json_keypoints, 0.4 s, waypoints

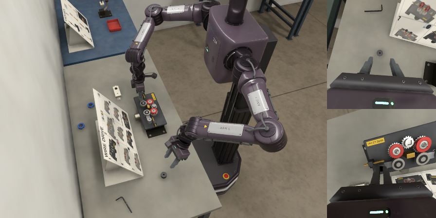R 481 -106 106, 0 0 -100, 2 100 0, 9. L 407 354 121, 42 11 -90, 25 -97 0, 50. Base. Camera 551 923 1224, -12 -62 -77, -98 20 0
{"right": {"points": [481.5, -106.3, 225.6, 480.9, -120.2, 105.6, 481.6, -91.4, 105.7]}, "left": {"points": [356.5, 341.5, 228.7, 416.2, 320.8, 120.9, 398.7, 388.2, 120.7]}, "base": [0.0, 0.0, 0.000]}

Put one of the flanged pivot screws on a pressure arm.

{"right": {"points": [483.6, -106.6, 225.6, 480.7, -127.0, 105.6, 485.7, -85.5, 105.7]}, "left": {"points": [356.8, 341.6, 228.8, 416.0, 320.2, 120.9, 399.5, 387.9, 120.9]}, "base": [-0.3, 0.2, 0.000]}
